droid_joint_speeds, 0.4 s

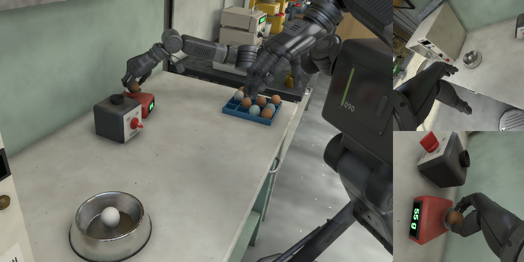R joints 41 63 -22 74 58 -58 -40, 552 -604 115, 20 -50 -84, 91 41 -3, 34, tips 15 21 125, 24 70 125, 6 71 126, -11 42 57, -22 41 52. L joints 118 23 -74 111 -95 104 -93, 379 23 362, 0 0 -100, -100 0 0, 96, tips 15 12 123, 21 -106 124, 4 -106 125, -13 -107 122, -28 -104 102. Torso joints 332. Camera 760 549 613, -33 -79 -51, -94 34 8

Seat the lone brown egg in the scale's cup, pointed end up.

[0.01, -0.01, 0.00, -0.01, 0.00, 0.00, -0.01, 0.62, 0.000, -0.021, 0.003, 0.002, 0.012, 0.002, 0.000, 0.016, 0.003, 0.000, 0.000, 0.000, 0.000, 0.000, 0.000, 0.00, 0.00, 0.00, 0.00, 0.00, 0.00, 0.00, 0.00, 0.000, 0.000, 0.000, 0.000, 0.000, 0.000, 0.000, 0.000, 0.000, 0.000, 0.000, 0.000, 0.000, 0.000, 0.000, 0.000]
